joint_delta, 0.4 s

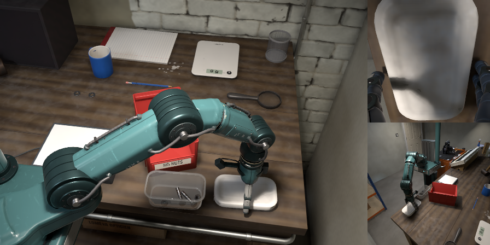R joints -39 10 59 71 0 50 -64, 533 291 29, 0 0 -100, -6 100 0, 106, tips 0 -63 122, 10 61 123, -10 62 123. Torso joints 763. Camera 460 -301 897, -11 68 -72, 99 15 -1

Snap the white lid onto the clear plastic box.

R500500500500500500500474t500514502i500489501m500490501
